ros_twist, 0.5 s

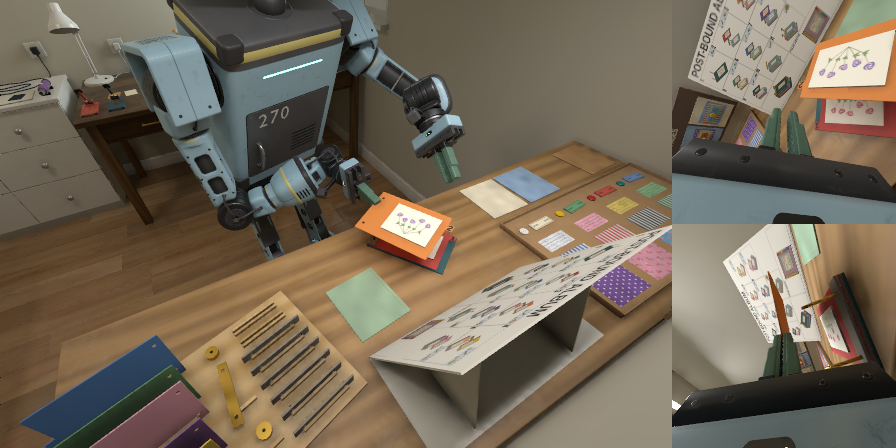R 409 15 101, 98 -19 -3, 0 16 -99, 1. L 531 127 183, 76 -36 -54, -62 -13 -78, 10. Base. Camera 803 -449 600, -55 47 -69, 67 74 -3

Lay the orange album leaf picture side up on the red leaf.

right_twist: {linear: {x: -0.013, y: 0.055, z: -0.057}, angular: {x: -0.26, y: -0.01, z: 0.22}}
right_gripper: {position: 0.000}
left_twist: {linear: {x: 0.000, y: 0.000, z: 0.000}, angular: {x: 0.00, y: 0.00, z: 0.00}}
left_gripper: {position: 0.010}
cmd_vel: {linear: {x: 0.000, y: 0.000}, angular: {z: 0.000}}
